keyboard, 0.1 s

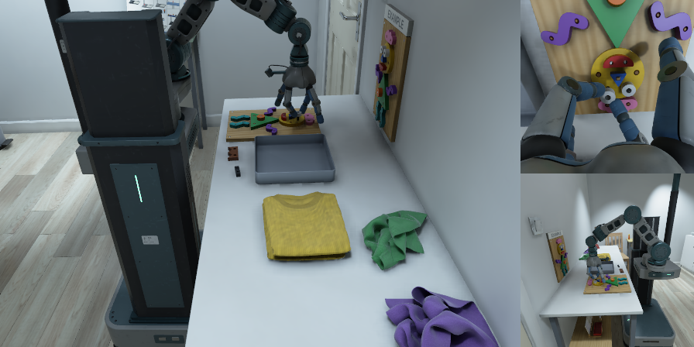R 110 583 1306, 0 100 0, 74 0 67, 17, tips 0 -18 157, 100 0 155, 0 19 157, -97 0 156. Base. Camera 644, -2 54 84, 100 3 0

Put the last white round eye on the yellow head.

> f1 x15
